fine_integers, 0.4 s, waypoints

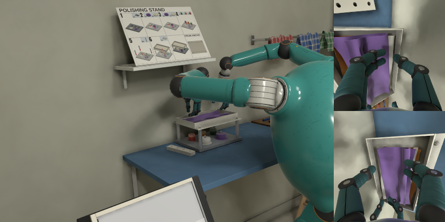R 629 -40 199, 33 0 -94, -94 -1 -33, 63, tips 0 -40 146, 12 40 146, -12 40 146. L 657 130 181, 49 -1 -87, 87 -1 49, 15, tips 0 16 145, 12 -16 146, -12 -15 146. Base. Camera -725 1092 558, 84 -50 -21, -52 -85 -7
62878,-3956,19917,-20487,20275,-3524,6269,0,-3989,14558,1151,4029,14645,-1151,3951,14648,65653,13007,18093,19473,19183,5042,1496,0,1649,14544,1151,-1566,14625,-1152,-1547,14637,0,0,0

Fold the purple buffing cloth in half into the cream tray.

62782,-4035,19551,-20647,20439,-3281,4905,0,-3252,14561,1151,3254,14647,-1152,3177,14650,64566,13098,18162,19474,19191,5037,1411,0,1628,14497,1151,-1579,14620,-1151,-1534,14642,4,2,-1
